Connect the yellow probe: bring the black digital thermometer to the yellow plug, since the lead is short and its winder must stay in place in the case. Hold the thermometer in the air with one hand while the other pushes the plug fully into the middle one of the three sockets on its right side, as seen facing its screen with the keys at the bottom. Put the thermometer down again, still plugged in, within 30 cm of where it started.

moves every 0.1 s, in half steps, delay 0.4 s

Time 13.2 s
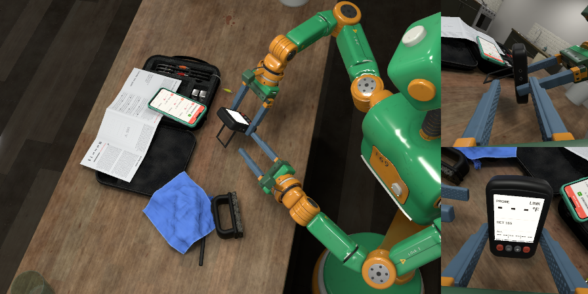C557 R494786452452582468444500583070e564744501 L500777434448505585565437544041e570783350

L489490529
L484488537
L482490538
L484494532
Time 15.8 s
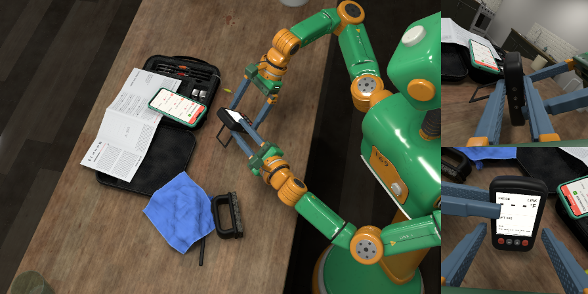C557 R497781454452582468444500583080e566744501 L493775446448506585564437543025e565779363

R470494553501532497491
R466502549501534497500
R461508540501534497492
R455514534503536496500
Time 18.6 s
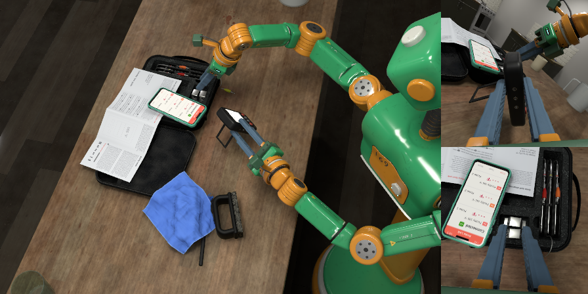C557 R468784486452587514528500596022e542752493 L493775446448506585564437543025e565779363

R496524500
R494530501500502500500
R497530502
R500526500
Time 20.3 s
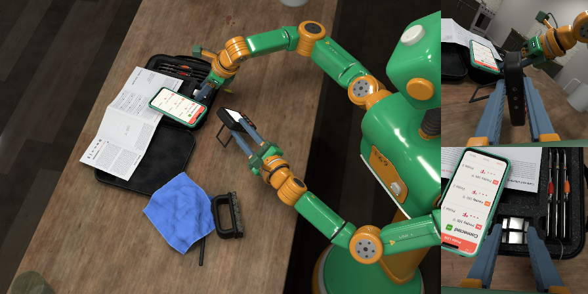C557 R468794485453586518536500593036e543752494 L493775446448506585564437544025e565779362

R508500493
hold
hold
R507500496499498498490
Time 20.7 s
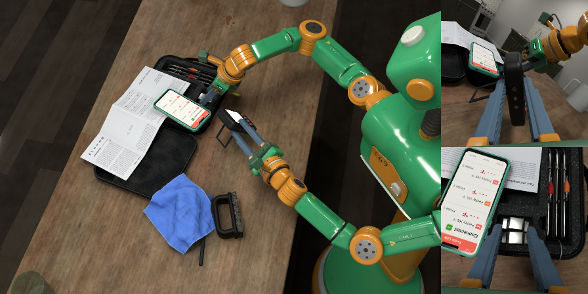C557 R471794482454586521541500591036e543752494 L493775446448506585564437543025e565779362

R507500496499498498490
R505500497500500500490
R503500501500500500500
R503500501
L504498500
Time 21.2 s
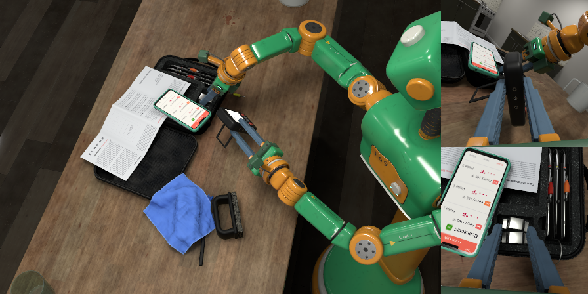C557 R472794481454587520541500591026e543752494 L493775446448506585564437543025e565779362

R503498498
R503492498
R504484500
R513476502498498497500
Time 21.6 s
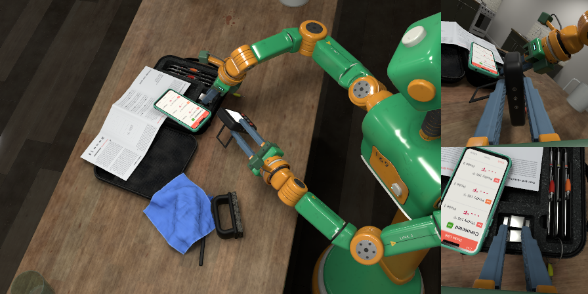C557 R472794481454587520541500591020e543752494 L493775446448506585564437543025e565779363

R522472506498494492500
R537478513498490488500
R551486517495488482500
R560498521493486479500
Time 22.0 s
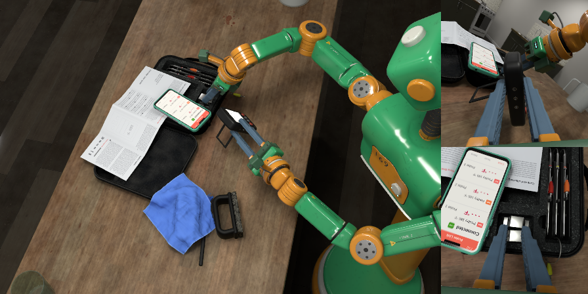C557 R472793481454587520541500591020e543752494 L493775446448506585564437543025e565779363

R564508524492484477503
R563516522493484479500e536486514
R556518519494486481500e528490509
R542516513496490484500
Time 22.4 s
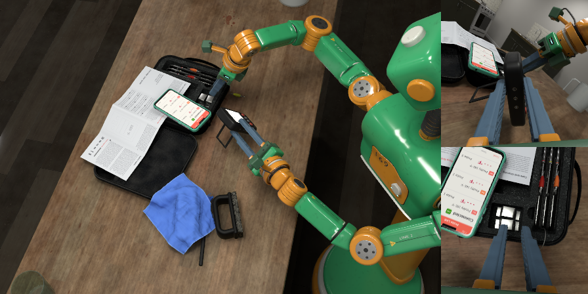C557 R479788484462591515535499594020e547749496 L493775446448506585564437543025e565779362

R530512508498494488500
R516504505
R507500501
hold
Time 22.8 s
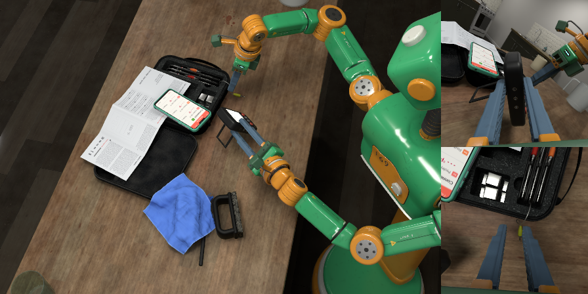C557 R491791489474596506524500597023e555744499 L494775446448506585564437543025e565779362

hold
R502510499
R500522500501498502500
R499536503
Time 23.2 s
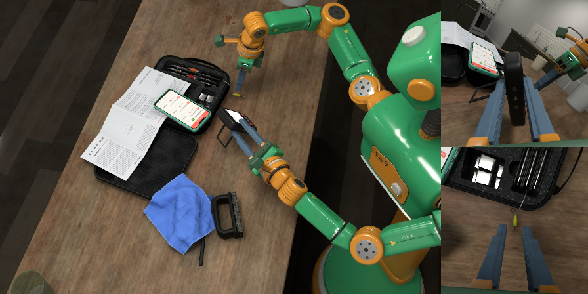C557 R495793491480598504521500598023e557743499 L493775446448506585564437543025e565779362

R497546504499498503500
R497544502
R497534499501500502500
R497520499
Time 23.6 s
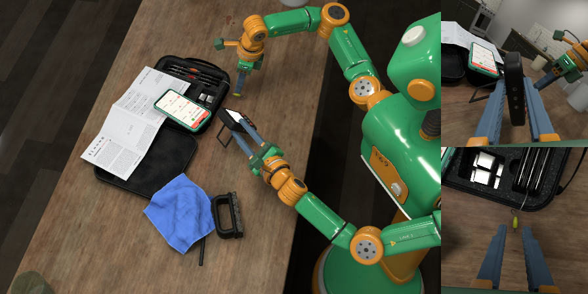C557 R494797491479598504520500598023e557743499 L493775446448506585564437543025e565779362

R500510500
hold
hold
hold
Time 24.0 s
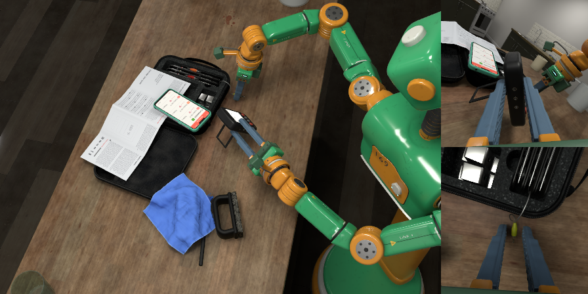C557 R493805491478598504520500598023e557744499 L493775446448506585564437543025e565779362

R503500498501500502478
hold
hold
hold
Le496490497
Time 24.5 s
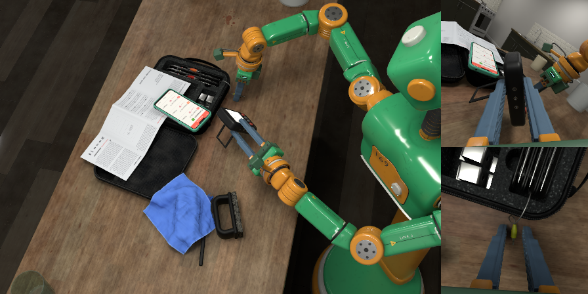C557 R493806491478597504520500598023e557744499 L494775446448506585564437543025e565779362

L504496500e491480491
Le489476488
Le490476490
R502498499 L503498498e492478493
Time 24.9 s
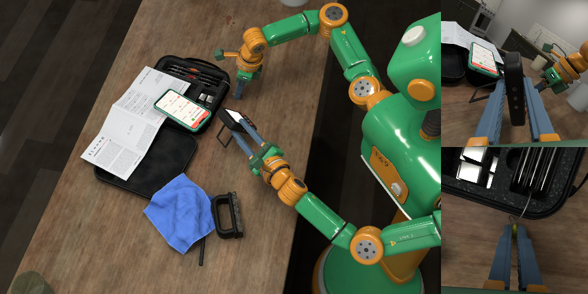C557 R493806491478597505520500598007e557743499 L494775446448506585564437543025e565778362

R503494498
R508488498 L505498502
R510480497497502499500 L507498505
R509472495496506500500 L509500509
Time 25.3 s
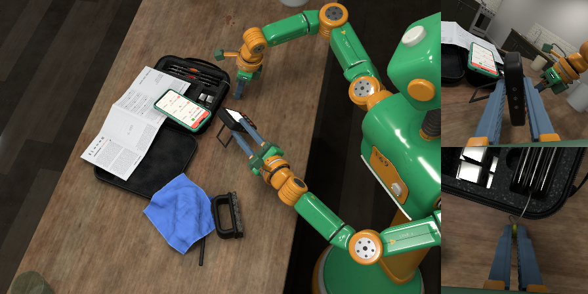C557 R493806491478597505520500598007e557744499 L494774446448506585564437543025e563774360

R507470492492510502500 L510502513
R505470488488516502500 L512502516
R499470487485522502500 L513500515
R495474487482524501500 L513502515
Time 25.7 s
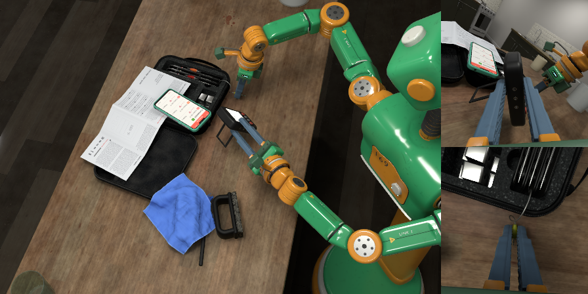C557 R494803491478597504521501598007e558743499 L494775447448506585564437543025e562772360

R492478486480526502500 L512502516
R489478485480528502500 L513502518
R491478484480528502500 L513500518
R492478486481528504500 L513502515501498502500
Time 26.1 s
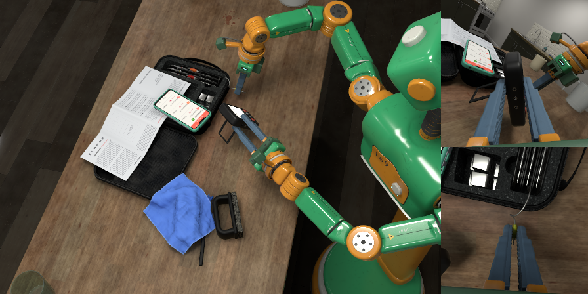C557 R494796489477597498534510594007e558743499 L495776451448506585564437544025e562771361

R492478486481528504500 L513502515
R490478487480526502500 L514500517
R489478485480526502500 L512500516
R489478485481526504500 L512502516
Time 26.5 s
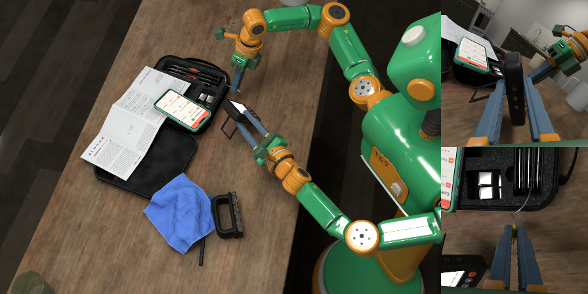C557 R491793486475596490550522584007e557743499 L497776454448506585564437543025e561770363

R492480486483524503500 L512502514
R494482490485520502500e496508500 L511500512
R498488492489514501500e496508500 L509498509
R500492496494510501500 L507500505
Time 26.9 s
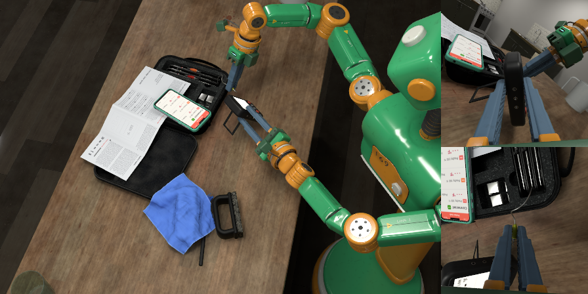C557 R488787483470593481567535566007e557743499 L499777459447505585564437544025e560768366

R501494497 L507498501
L506496499
hold
hold
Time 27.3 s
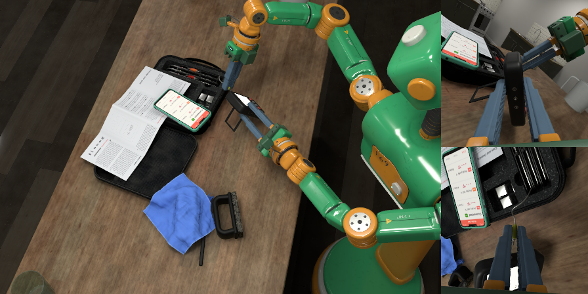C557 R487784482466591476574541552007e557744499 L500778461447506585564437544025e560767368

hold
hold
L506496499
hold
hold
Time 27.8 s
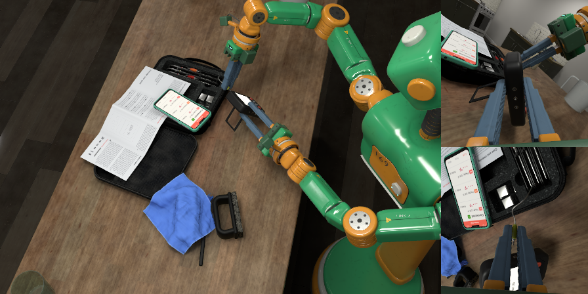C557 R486784481465591476575542551007e556744499 L500778461447506585564437544025e560767368

hold
R505500497
R507500496
R509500495
R511500491501500502500
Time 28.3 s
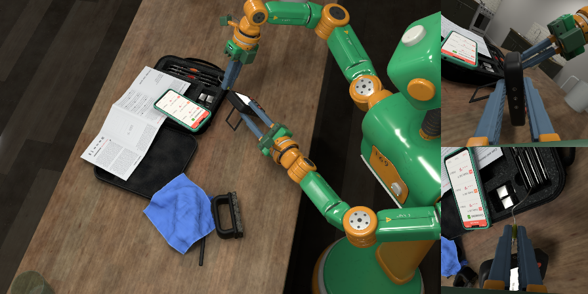C557 R486784481465591476575542551007e556744499 L500778461447506585564437544025e560766368

R511500491
R511500491
R511500491
R511500491
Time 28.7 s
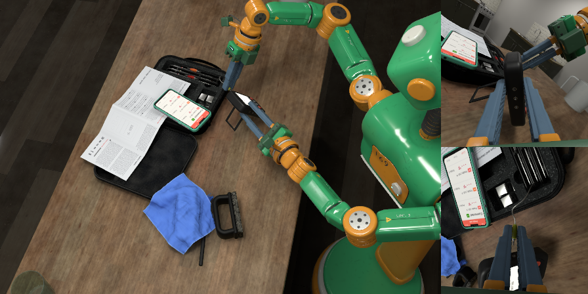C557 R487784481465591477575542551007e557744499 L500778461447506585564437544025e560766368

R509498492
R509498491
R508498489
R510498490
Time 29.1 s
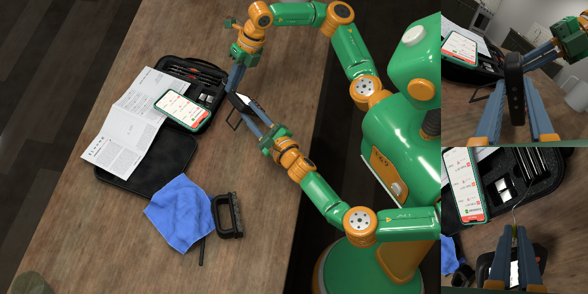C557 R489785479465591477575542551007e560743500 L500778461447506585564437544025e560766368

R510498490
R509500488
R511500487
R511500487
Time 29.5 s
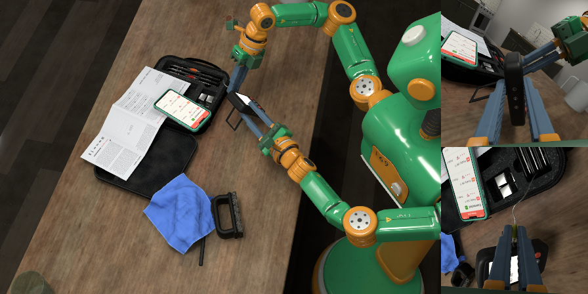C557 R490784477464591477575542551007e561743500 L500778461448506585564437544025e560766368

R510498485
R512498484499498498500
R513498481
R513498481
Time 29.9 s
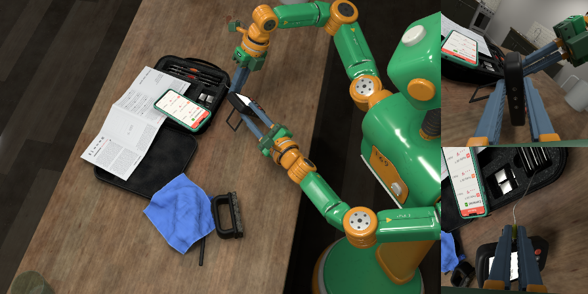C557 R491784476464591478575542551007e562742500 L500778461448506585564437544025e560766367

R512498484
R512498484
hold
hold
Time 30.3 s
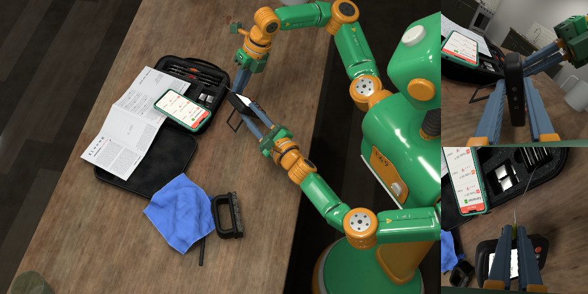C557 R492784475464591479575542551007e562742500 L500778460448506585564437544025e560766367

R506498490
R503498494
R503498496
R502498499
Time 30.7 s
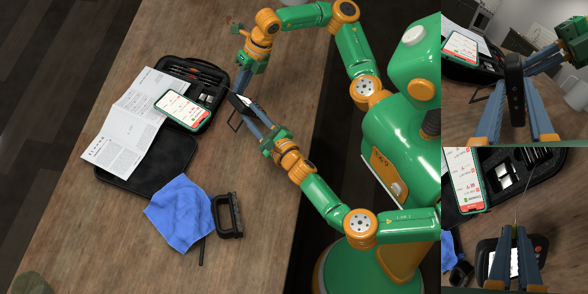C557 R493784474464591479575542551007e563742500 L501778460448506585564437544025e560766366

R501500502
R499500503
hold
hold
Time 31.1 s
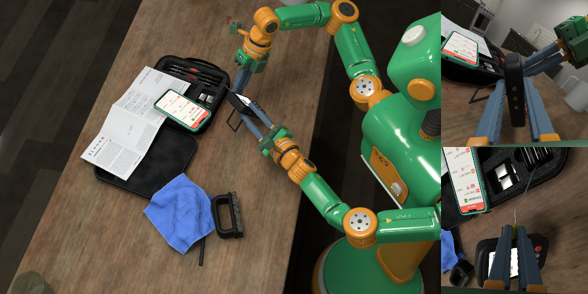C557 R492784475464591478575542551007e562742500 L500778461447505585564437544025e560766367

L508498498500502500500
hold
R502498499
R502498499501500502517
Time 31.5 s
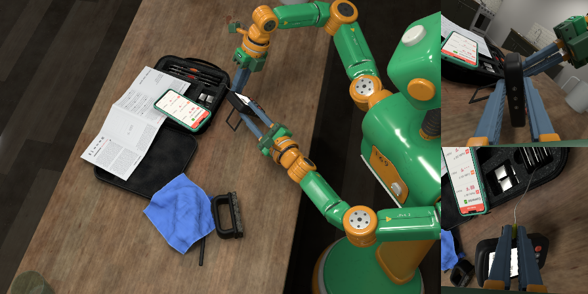C557 R492784475465591477575542551007e562742500 L500778461447505585564437544025e560766368

hold
hold
hold
R504498500500500500503
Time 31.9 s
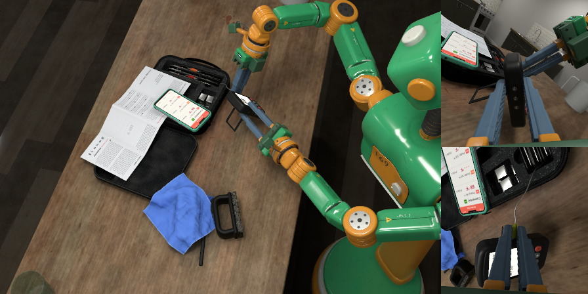C557 R492784475465591477575542552020e562742500 L500778461448506585564437544025e560767368

R505492502501496502500
R509486504502492503506
R515480506504486507500
R522476506506482510505
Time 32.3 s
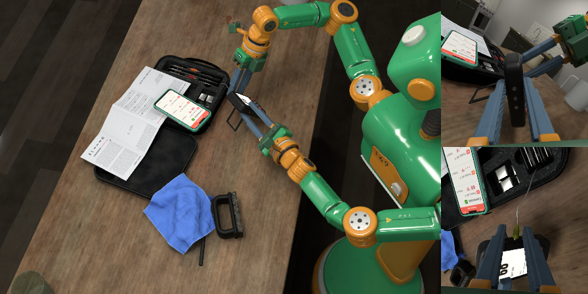C557 R492784475465591477575542552027e562742500 L500778461448506585564437544025e560766368

R530478504506478515500
R536484498503478517506
R542490488503476517500
R545496477503474514504
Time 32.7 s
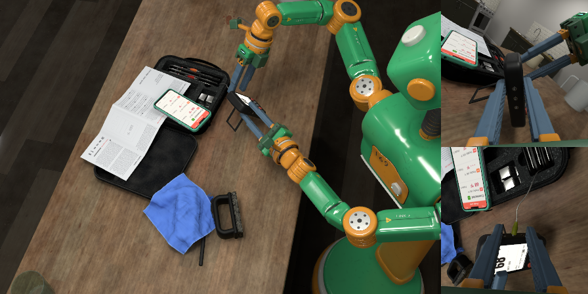C557 R494780477462590476567544560038e565741501 L500778461448506585564437544025e560767368

R545502470503472514500 L490502503
R538506474503474514500
R528506477503480510500
R519502485504484507510
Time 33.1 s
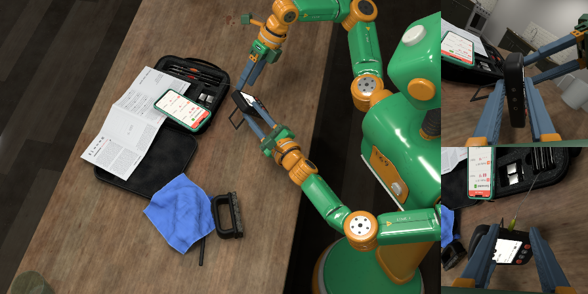C557 R501778475455585473551549570049e576742501 L501778461448505585565437543025e560767367

R509500492516468512500
R505500497530448520510
R503500498540430526500e491522505
R503500498547420531510
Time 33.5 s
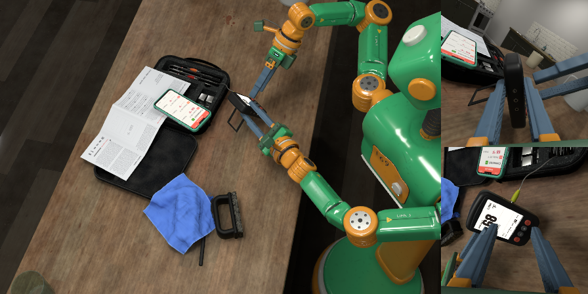C557 R507779471452582468535551578059e583745501 L500778461448506585564437544025e560766368

R503500498547420531500
R503500498541430528500
R502498499531448522500
R502498499521466513500
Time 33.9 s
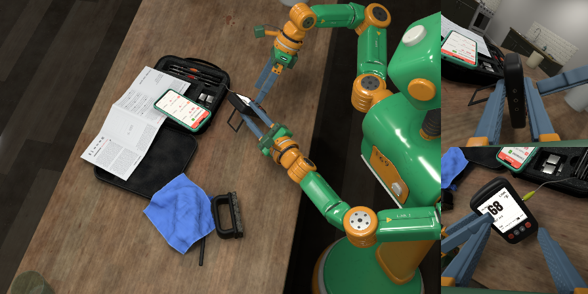C557 R507779471453582468484528595079e582749501 L500778461448506585564437544025e560766368

R503498498510484506500
R503500498504494503500
hold
hold
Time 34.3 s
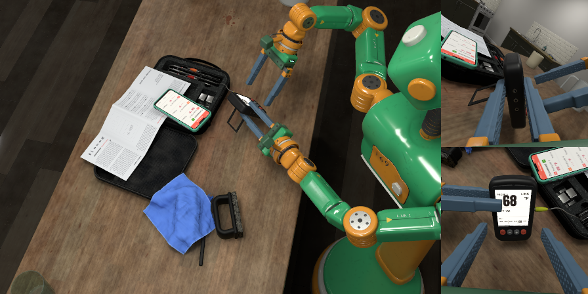C557 R507779471453582468445501584079e581751502 L500778461448506585564437544025e560766368

R500506496
R495516491
R488528486
R484536484e488506502
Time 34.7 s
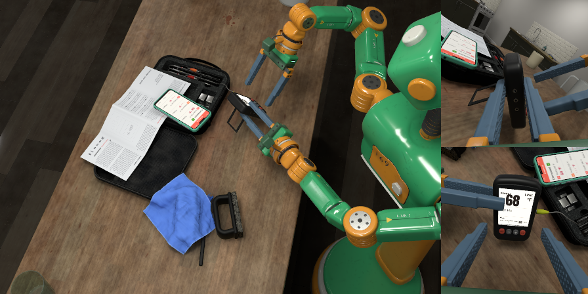C557 R507779471453582468443499582079e581751502 L500778461448506585564437544025e560766368

R484532484e486508503
R486526487
R492518493
R497510495
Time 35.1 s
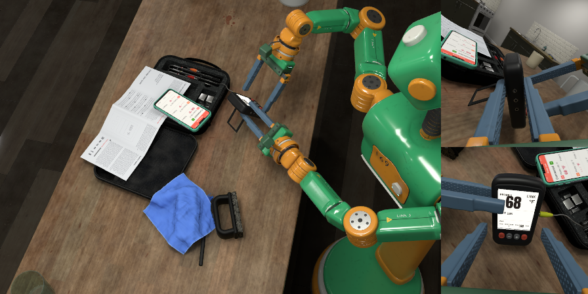C557 R504785469453582468443499582079e579751502 L500778461448506585564437544025e560766368

hold
R503500498
hold
R502498499500500500460
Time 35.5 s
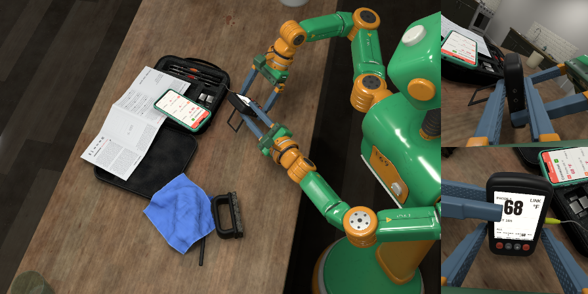C557 R501790467453582468443499582079e577752502 L500778461448506585564437544025e560766368

R502498499500500500460
R503500498500500500460
R503500498500502500490
R503498498500502500490
R503498501500500500490
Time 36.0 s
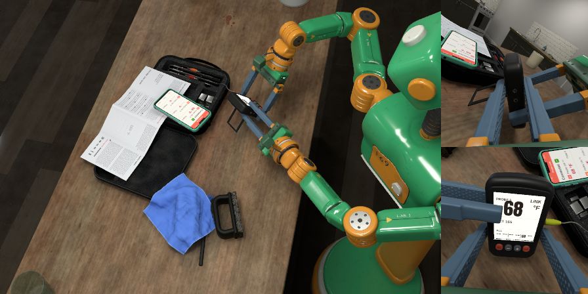C557 R501790466453582468443499582070e577752502 L500778461448506585564437544025e560767368

hold
hold
hold
hold
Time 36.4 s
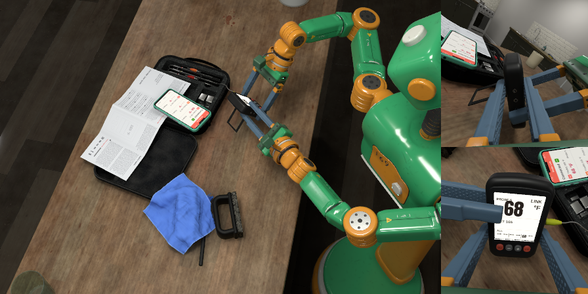C557 R501790466453582468443499582070e577752502 L500778461448506585564437544025e560766368

hold
L505498497500500500517
hold
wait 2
R501498502 L505498497
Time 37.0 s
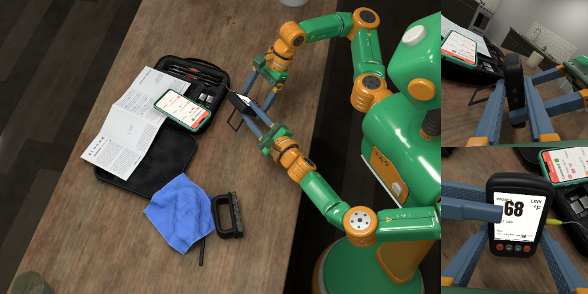C557 R501790467453582468443499582070e577752502 L500778462448506585564437544028e560766368

R498500508 L509498492
R495504519499494503500 L514496483501500502500
R493508532501486502500 L518490474501500502503
R495514544500480500500 L526484465500500500509
R498520549500474500500 L533478452
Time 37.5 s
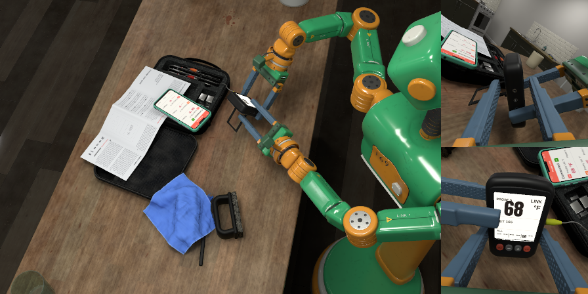C557 R501790467453582468443500582070e577752502 L500778461448506585564437544042e560766367

R498522549503472501500 L535476448500500500507
R497520548504474500500 L532474455
R491514542502480499500 L526476465
R484508532500486500500 L520482475
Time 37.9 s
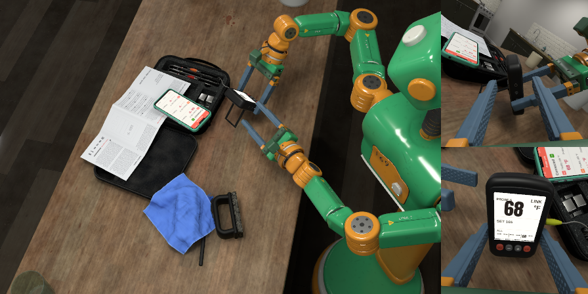C557 R499793475458582461433501574070e575753502 L505776455447506585564437544051e559758357

R478504526503490501500 L513490486
R479502523503490501500
R478500526501490502500 L503498498501502502503
R476500527501490502500
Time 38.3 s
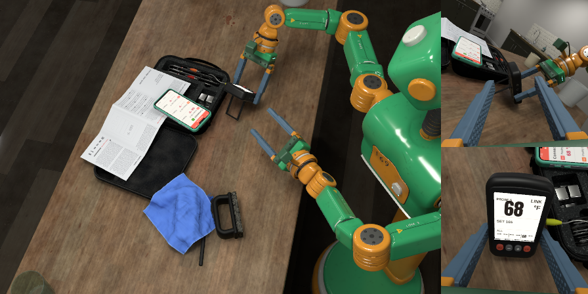C557 R497797485466582454421501561070e567754502 L510771446447506585564437544058e561751349

R479500521503492501500
R486500512503494501500
R496500505501496502500
R509498495
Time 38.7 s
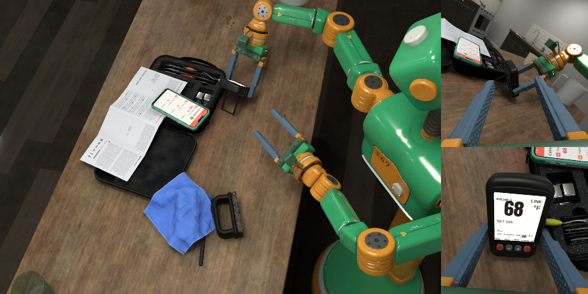C557 R493797490470582452416501554070e557753500 L511770444448506585565438544061e561752348

R520498487
R528498480
R526500481
R516502488
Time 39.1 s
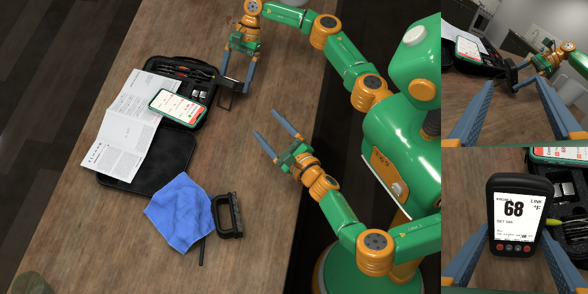C557 R490798493472582451414500550070e554752499 L511770444448506585565437544061e561752348

R509504495
hold
hold
hold
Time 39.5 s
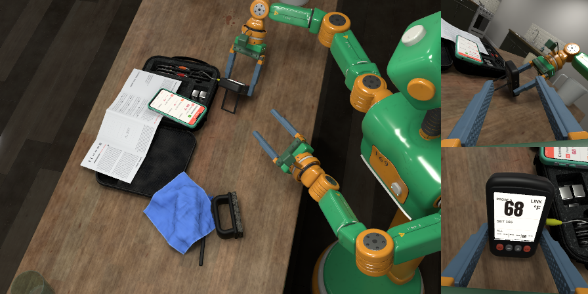C557 R494798489471582451414500551070e560753501 L511770444448505585565438544061e561752348

hold
hold
hold
L502500499
